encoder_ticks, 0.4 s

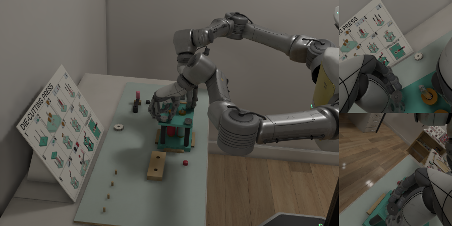R joints 81 52 -62 106 115 -66 -33, 584 -44 138, 0 0 -100, -20 98 0, 22, tips 15 32 134, 26 71 137, 6 69 136, -11 44 71. L joints 84 48 -72 115 56 -88 91, 665 72 138, -1 -1 -100, -100 -9 1, 23, tips 16 -33 134, 26 -71 135, 7 -72 135, -11 -44 70. Torso joints 586. Base. Camera 562 1414 958, 6 -86 -51, -99 -10 5
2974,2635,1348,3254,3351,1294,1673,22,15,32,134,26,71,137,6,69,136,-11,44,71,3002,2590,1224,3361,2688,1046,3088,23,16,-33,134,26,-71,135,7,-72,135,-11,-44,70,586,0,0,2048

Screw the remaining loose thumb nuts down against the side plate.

2991,2708,1238,3464,2909,1415,2437,5,17,49,129,24,59,133,6,61,132,-11,44,69,2962,2670,1272,3325,2860,1351,2497,5,17,-49,129,25,-65,133,6,-64,132,-11,-44,65,586,0,0,2048
